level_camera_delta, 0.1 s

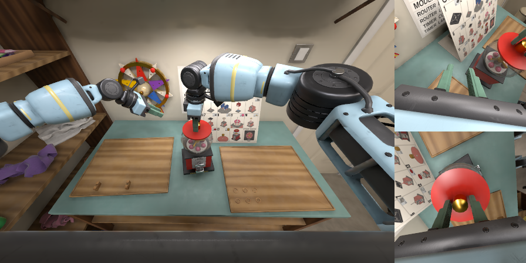R -3 366 416, 1 100 1, -14 1 -99, 38. L -178 361 500, 61 70 36, 50 1 -87, 30. Base. Head 0 44. Camera 627, 0 70 72, 100 0 0

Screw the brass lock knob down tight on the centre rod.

R500500500499452500500 L500501500 B500500500
